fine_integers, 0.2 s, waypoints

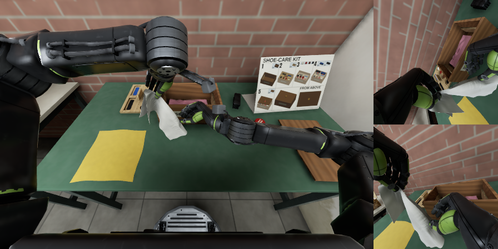R 446 15 173, 11 84 -53, 98 -1 18, 14, tips 15 32 125, 21 61 126, 4 61 126, -13 61 121, -28 64 109. L 448 95 281, 11 48 -87, -99 17 -3, 0, tips 16 -40 123, 21 -55 125, 4 -53 125, -12 -49 121, -27 -51 109. Base. Head 0 49. Camera 101 -1 526, 66 0 -75, 0 -100 0
44586,1456,17338,-15884,-17258,-10587,1376,1487,3241,12494,2101,6123,12554,388,6112,12553,-1260,6147,12126,-2766,6373,10896,44794,9455,28078,-17470,20495,4274,0,1574,-4022,12299,2120,-5457,12518,426,-5294,12490,-1218,-4860,12144,-2723,-5118,10940,0,0,0,10,8516

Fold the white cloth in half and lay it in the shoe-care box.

44586,1527,17285,-15883,-17257,-10590,2827,1486,2442,12493,2101,6923,12554,389,6911,12553,-1260,6947,12126,-2767,7172,10896,44791,9461,28082,-17468,20492,4276,0,1650,-5350,11784,2046,-4588,12195,442,-4981,12356,-1217,-4845,12142,-2714,-5114,10940,-5,-11,-2,14,8516
